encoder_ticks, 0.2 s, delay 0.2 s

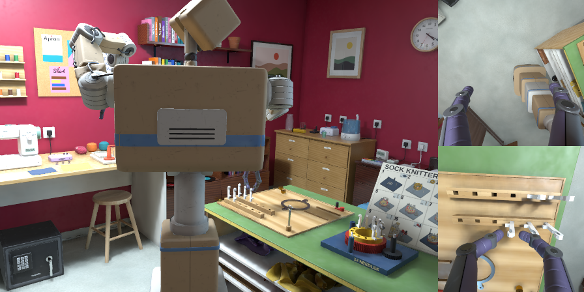R joints 80 18 -118 46 -60 13 93, 484 -310 875, 0 -1 -100, 86 51 0, 25, tips 0 -21 146, 0 21 147. L joints 129 20 -125 73 -84 40 -136, 454 280 1206, 0 0 -100, 0 -100 0, 126, tips 0 75 146, 0 -74 147. Torso joints 618. Base. Camera -1109 48 1380, 97 -12 -19, -12 -99 2
2963,2256,703,2573,1362,2201,3111,25,0,-21,146,0,21,147,3518,2277,628,2881,1096,2501,500,126,0,75,146,0,-74,147,618,0,0,2048

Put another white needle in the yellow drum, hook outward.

2955,2252,702,2562,1369,2201,3109,9,0,-11,146,0,12,147,3518,2277,628,2881,1096,2501,500,126,0,75,146,0,-74,147,618,0,0,2048
